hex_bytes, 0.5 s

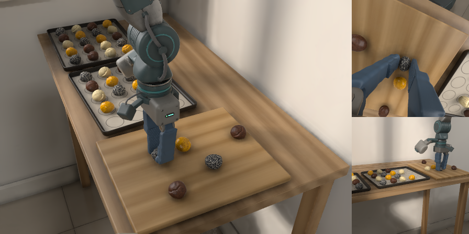R -40 524 600, -1 100 0, -49 0 87, 27. Camera 555, 0 59 80, 100 0 0

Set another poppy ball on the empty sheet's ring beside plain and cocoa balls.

74294C58A800800800BE3
